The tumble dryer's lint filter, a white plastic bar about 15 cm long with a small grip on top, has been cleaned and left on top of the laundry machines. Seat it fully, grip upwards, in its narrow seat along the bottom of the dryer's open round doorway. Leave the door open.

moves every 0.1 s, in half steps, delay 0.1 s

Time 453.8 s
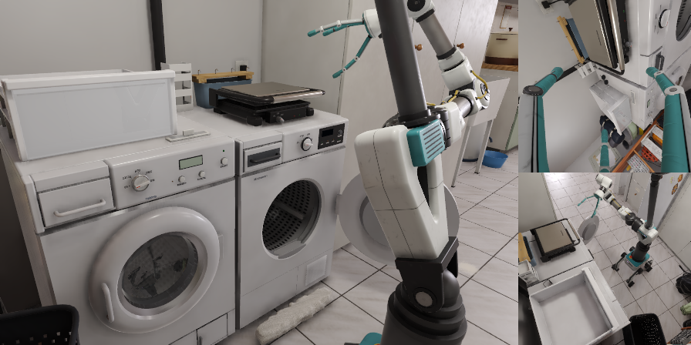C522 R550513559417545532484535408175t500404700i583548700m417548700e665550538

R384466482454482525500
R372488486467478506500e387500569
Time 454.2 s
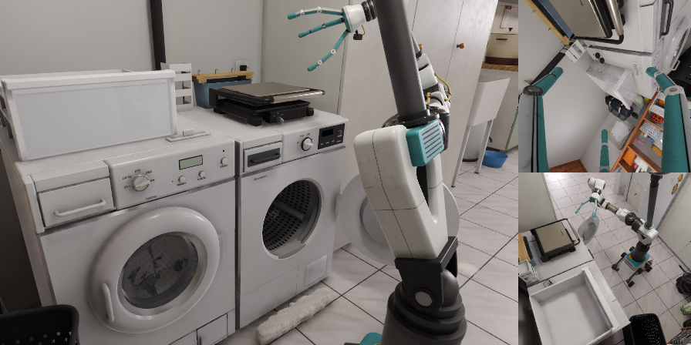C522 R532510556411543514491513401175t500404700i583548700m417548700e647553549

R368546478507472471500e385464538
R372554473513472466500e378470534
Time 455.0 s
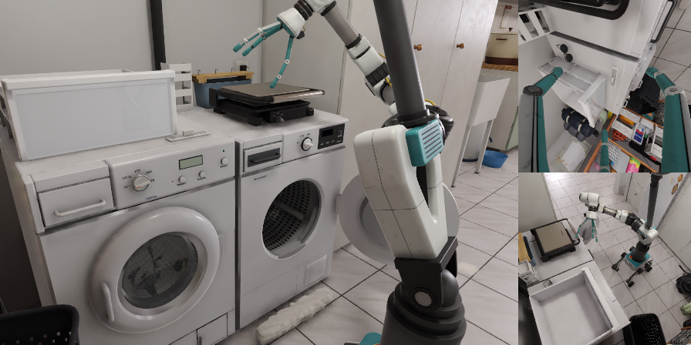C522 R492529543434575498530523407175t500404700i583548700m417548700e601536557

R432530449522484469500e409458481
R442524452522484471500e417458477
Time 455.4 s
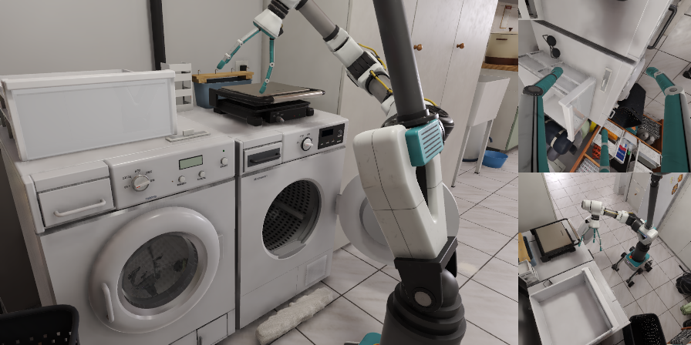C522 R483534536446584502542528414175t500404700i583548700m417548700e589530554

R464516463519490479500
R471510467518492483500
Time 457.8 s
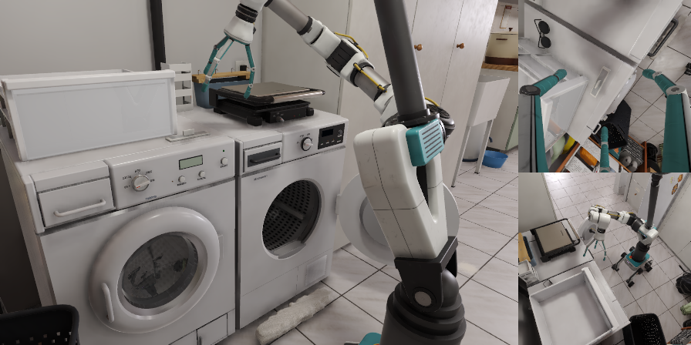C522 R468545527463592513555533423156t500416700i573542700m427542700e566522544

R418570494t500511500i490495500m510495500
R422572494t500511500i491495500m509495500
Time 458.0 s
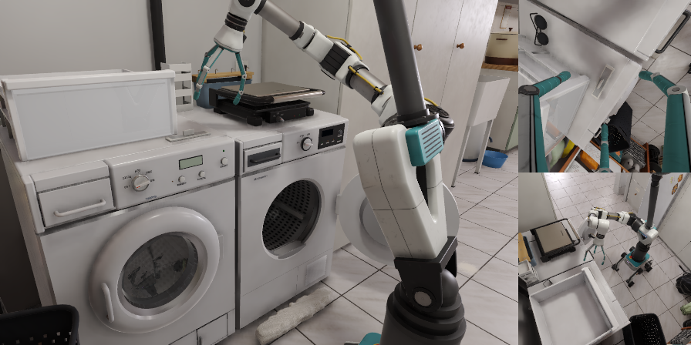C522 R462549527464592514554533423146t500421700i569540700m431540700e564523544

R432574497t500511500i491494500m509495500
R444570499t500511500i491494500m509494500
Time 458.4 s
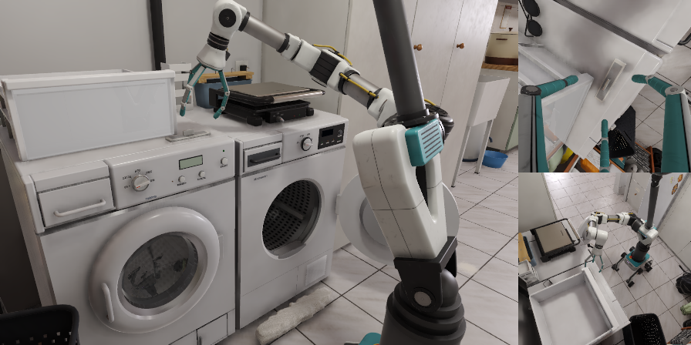C522 R451562527464592514554533423116t500436700i557532700m443533700e556529541

R482550498t500511500i490494500m510495500
R490540499t500511500i490494500m510495500
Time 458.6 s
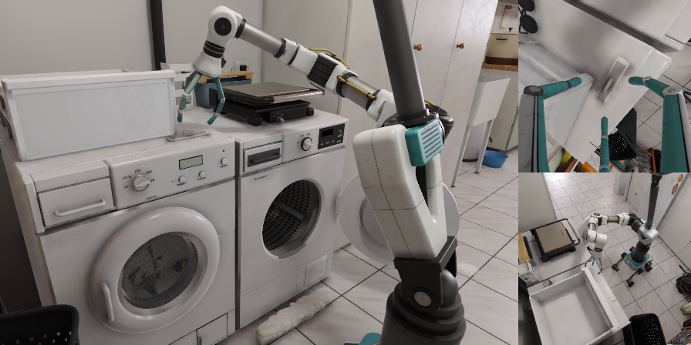C522 R448567527464592514554533423102t500444700i550529700m450529700e554531541

R496526499t500512500i490494500m510494500
Rt500512500i490494500m510494500
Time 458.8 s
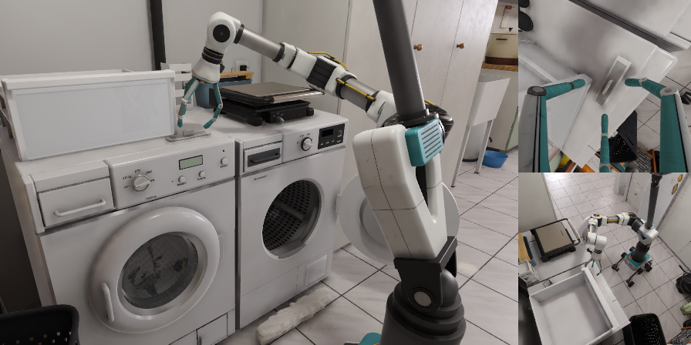C522 R447571527464592514554533423087t500452700i543525700m456526700e554534542

Rt500512500i490494500m510494500
Rt500512500i489494500m511494500
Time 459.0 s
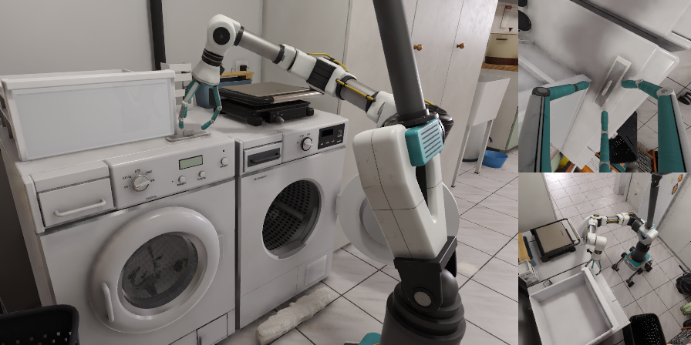C522 R447572527463592514554533423071t500460700i537521700m463521700e554534542

Rt500512500i489494500m511494500
Rt500506500i495497500m509495500
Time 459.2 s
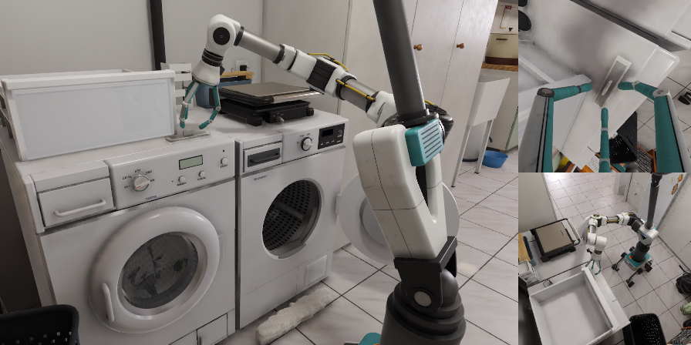C522 R447572527463592514554533423055t500468700i530517700m470518700e554534542

Rt500503500i495497500
R499502497t500507498i492495498m507496498
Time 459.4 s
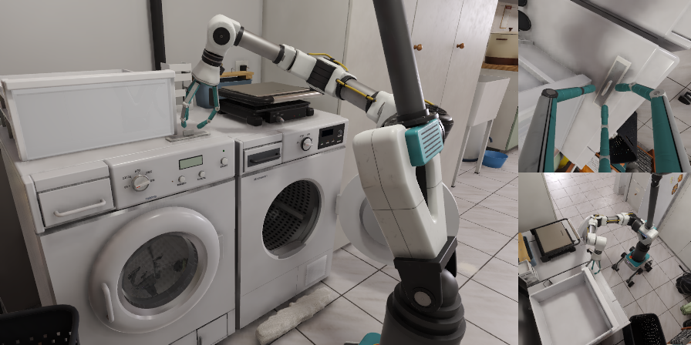C522 R447572527463592514554533423044t500473700i526515700m476514700e554534542

R498514499500502500500t500501500i499499500m501499500
R496526501499502502500t500504500i497498500m504498500
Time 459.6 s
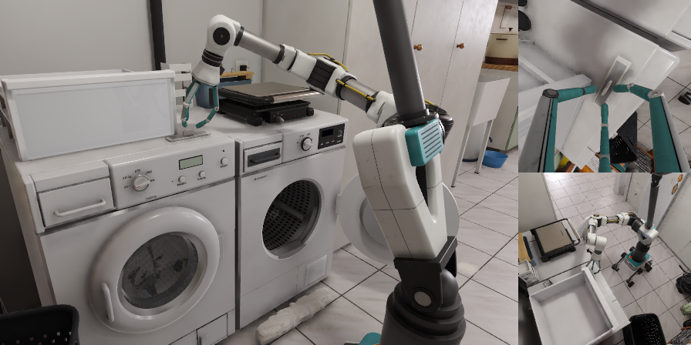C522 R447572527463592514554533423035t500477699i521512699m479512699e554535542

R496530501t500503501i497498501m503498501
R496526501t500505500m504498500
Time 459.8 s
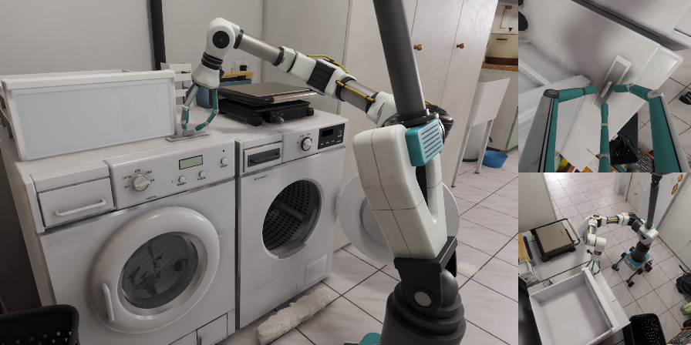C522 R446575528463592514553533422032t500478699i520511700m481511699e554537543

R498522499t500503500i496498500m503498500
R498518499t500514496i483490494m517490494
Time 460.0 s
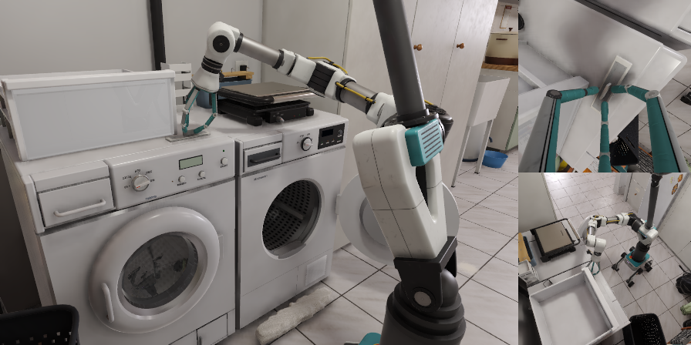C522 R446577528463592514553533422027t500481700i518510700m483510700e554538543

Rt500501500i499500500m501500500
Ri503502501m496502501
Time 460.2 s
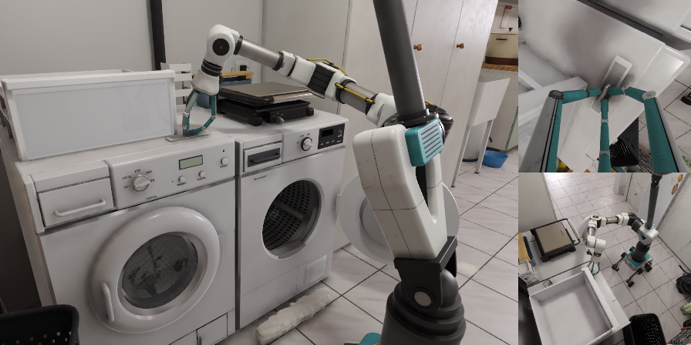C522 R446579528463592514553533422010t500487698i509506697m492506697e554539543

Rt500494502i508504503m492504503
hold
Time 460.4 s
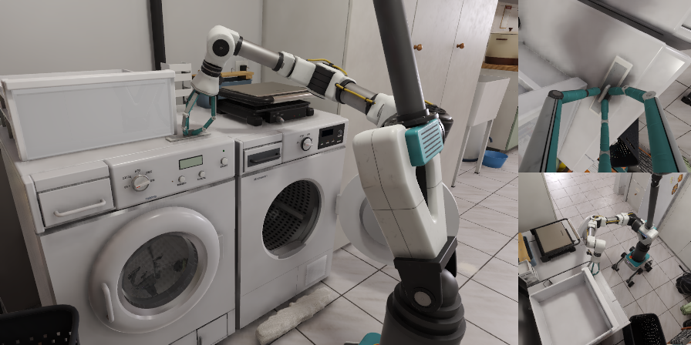C522 R446579528463592514553533422022t500482700i514508699m484509699e554539543

hold
Rt500505500i499499501m503498500
Rt500506500i497499501m505497500
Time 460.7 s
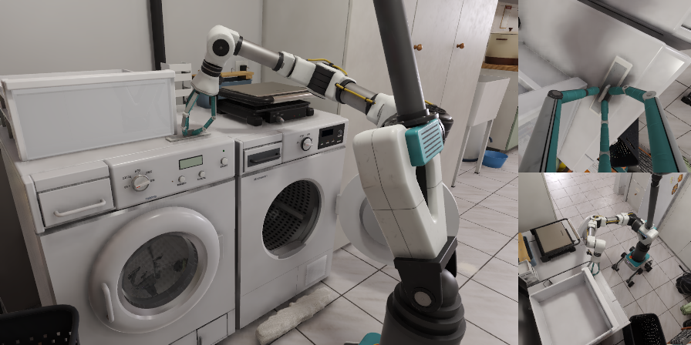C522 R446579528463592514553533422021t500483700i513508699m484509700e554539543

Rt500506500i497498501m505497500
Rt500506500i496498500m505497500
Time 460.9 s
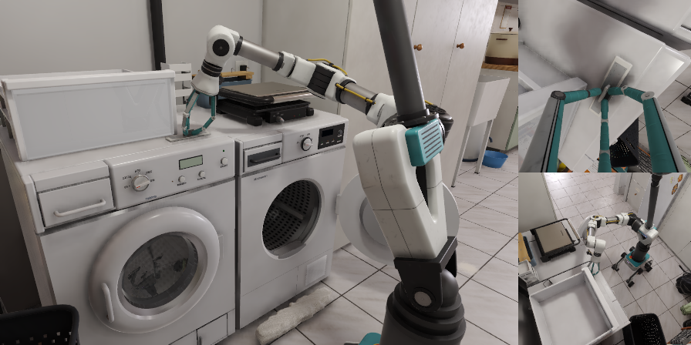C522 R446579528463592514553533422013t500487700i511506699m488507700e554539543

Rt500506500i496498500m505497500
Rt500501500i495497500m505497500
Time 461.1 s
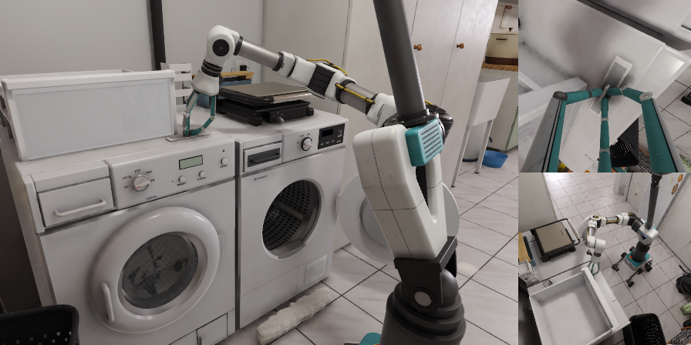C522 R446579528463592514553533422010t500489701i509506700m490506700e554539543

Rt500500499i495497500m505496500
Ri495496499m506496499
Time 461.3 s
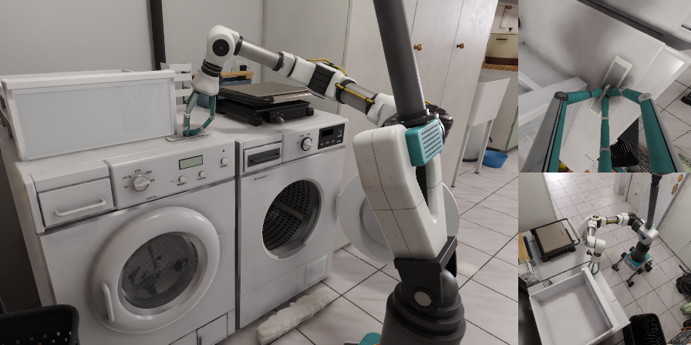C522 R446579528463592514553533422007t500487701i507505700m493505700e554539543

Rt500505499i498498499m503498499
Rt500510497i494495496m507495496
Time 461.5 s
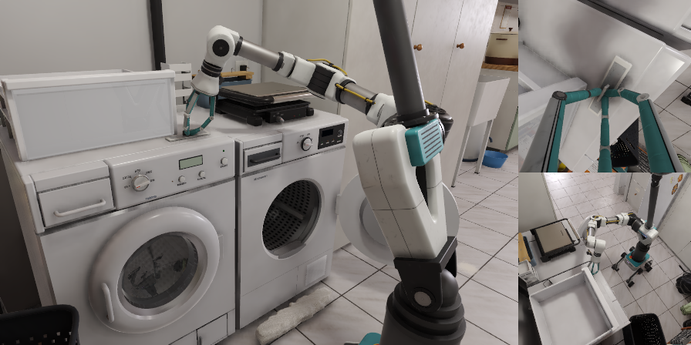C522 R446579528463592514553533422005t500487700i506504700m494504700e554539543

R499494496i493495496
R499484496
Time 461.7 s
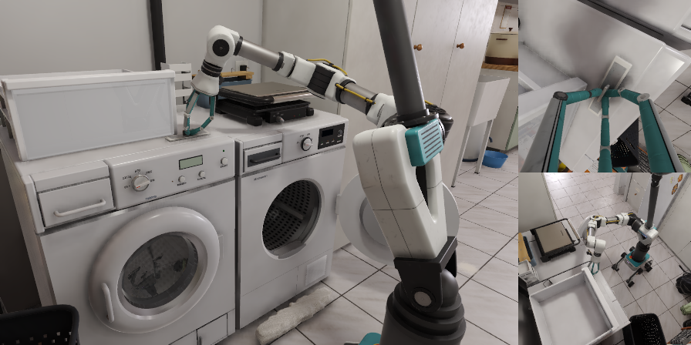C522 R446579528463592514553533422004t500489700i505505699m495505699e554539543

R499470496
R501452498
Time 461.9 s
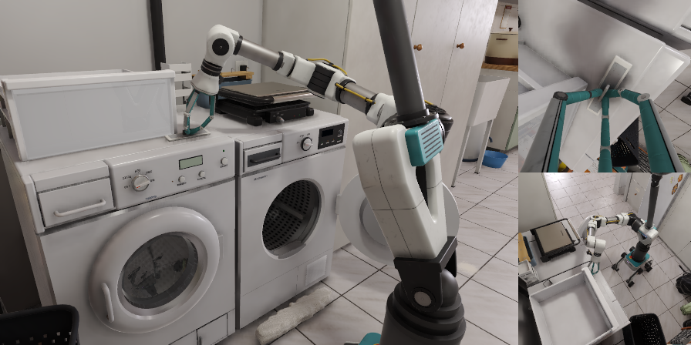C522 R446578528463592514553533422003t500489700i505505699m495505699e554538543

R501446496
R501458496
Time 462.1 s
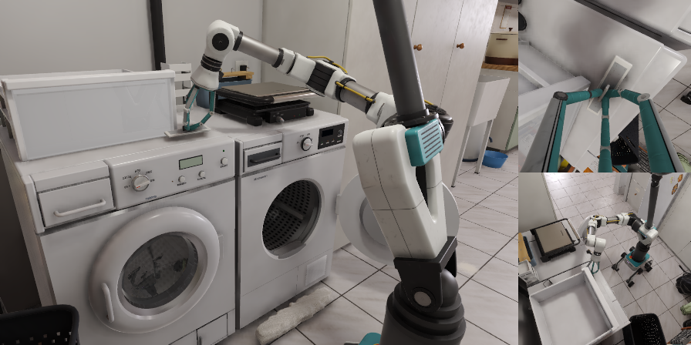C522 R446574528463592514553533422003t500489700i505505699m495505699e554537542

hold
hold
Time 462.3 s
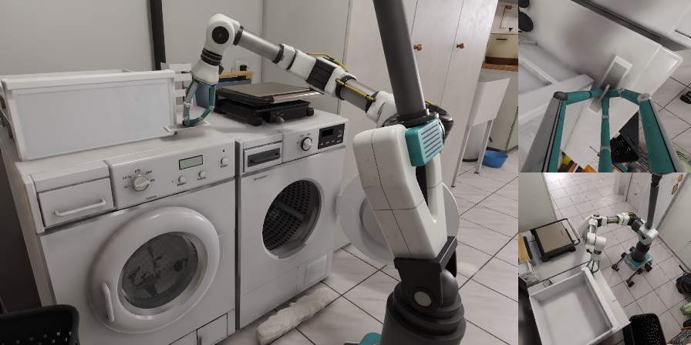C522 R446570528463592514553533422003t500489700i505505699m495505699e553534541

hold
R535494484499500497500
